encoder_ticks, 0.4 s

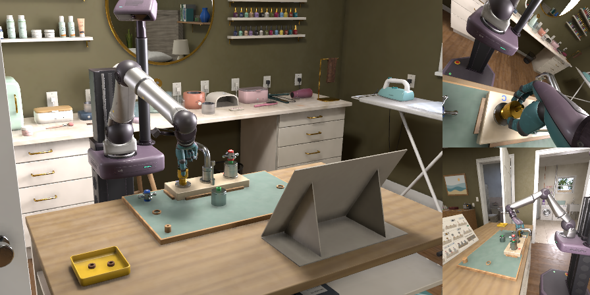R joints 4 39 19 74 11 98 -145, 490 109 106, 1 3 -100, -92 39 1, 30, tips 14 23 124, 24 68 125, 6 68 125, -10 43 56, -22 42 51. Torso joints 574. Base. Camera 2002 -533 674, -85 45 -28, 47 89 1
2091,2497,2261,2886,2170,3166,399,30,14,23,124,24,68,125,6,68,125,-10,43,56,-22,42,51,574,0,0,2048

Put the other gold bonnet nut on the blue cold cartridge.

2077,2515,2266,2883,2131,3170,361,15,16,45,118,23,58,122,6,58,122,-10,44,55,-21,42,51,575,0,0,2048
